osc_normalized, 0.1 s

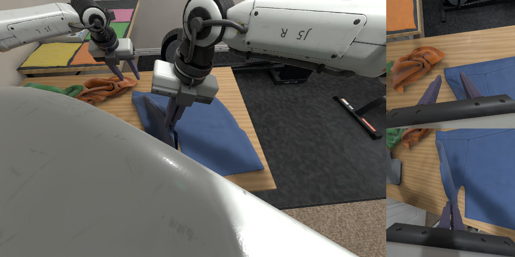R 294 214 999, -20 28 -94, 56 -75 -35, 4. L 430 540 935, 23 18 -95, 61 -79 0, 58. Base. Head 32 57. Camera 129 36 1331, 46 28 -84, 52 -85 0

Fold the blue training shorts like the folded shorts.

[0.000, 0.000, 0.000, 0.000, 0.000, 0.000, 0.90, 0.008, 0.034, -0.117, 0.000, 0.000, 0.000, 0.09, 0.000, 0.000, 0.000, 0.000, 0.000]
